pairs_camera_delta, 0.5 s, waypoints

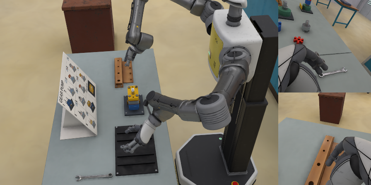R -82 -173 1898, -45 79 40, -7 -48 87, 31, tips 14 18 123, 16 83 124, 7 47 80, -11 43 71. L -61 212 1456, -76 31 58, 12 -80 59, 68, tips 12 -9 134, 26 -93 135, 7 -93 135, -11 -44 71. Base. Camera 1279, -3 -75 -66

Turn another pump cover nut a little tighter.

R: position x=-21 y=-93 z=+99 rotation rx=-2.7 ry=-15.0 rz=+10.4 grip=-1 thumb thumb_x=-1 thumb_y=-1 thumb_z=+0 index index_x=+0 index_y=+0 index_z=+0 middle middle_x=+0 middle_y=+0 middle_z=+0 ring ring_x=+0 ring_y=+0 ring_z=+0 | L: position x=+0 y=+0 z=+1 rotation rx=-0.2 ry=+0.0 rz=+0.0 grip=-1 thumb thumb_x=+0 thumb_y=+0 thumb_z=+0 index index_x=+0 index_y=+0 index_z=+0 middle middle_x=+0 middle_y=-1 middle_z=+0 ring ring_x=+0 ring_y=+0 ring_z=-1 | base forward=+0 left=+0 turn_left=+0.0
